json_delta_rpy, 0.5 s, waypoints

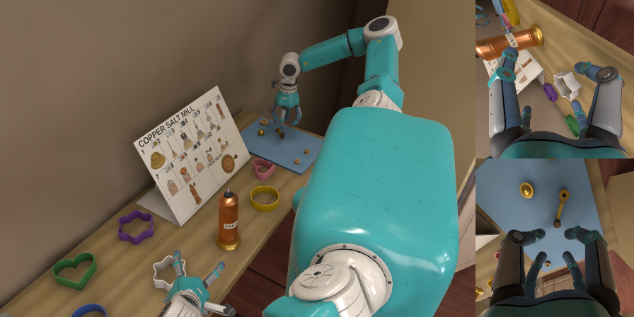R 327 -570 918, 0 0 -100, -100 -4 0, 43, tips 0 -29 123, 29 0 123, 0 28 123, -28 0 123. L 338 145 909, 28 -77 -58, -66 28 -69, 105, tips 0 46 122, 73 0 123, 0 -73 123, -51 0 123. Base. Camera 56 627 1697, 28 -74 -62, -93 -36 1

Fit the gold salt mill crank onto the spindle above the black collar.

{"right": {"position": {"x": 0.4, "y": -13.5, "z": -36.3}, "rotation": {"roll": 0.1, "pitch": -0.1, "yaw": -4.5}, "index": {"index_x": 1.0, "index_y": 0.0, "index_z": 0.3}, "middle": {"middle_x": 0.0, "middle_y": 0.4, "middle_z": -0.8}, "ring": {"ring_x": -1.0, "ring_y": 0.0, "ring_z": 0.3}}, "left": {"position": {"x": 0.2, "y": 0.1, "z": -0.1}, "rotation": {"roll": -0.3, "pitch": 0.3, "yaw": 0.0}, "grip": 0.85, "thumb": {"thumb_x": 0.0, "thumb_y": 0.1, "thumb_z": 0.0}, "ring": {"ring_x": -0.3, "ring_y": 0.0, "ring_z": 0.0}}, "base": {"forward": 0.3, "left": 0.0, "turn_left": 0.0}}
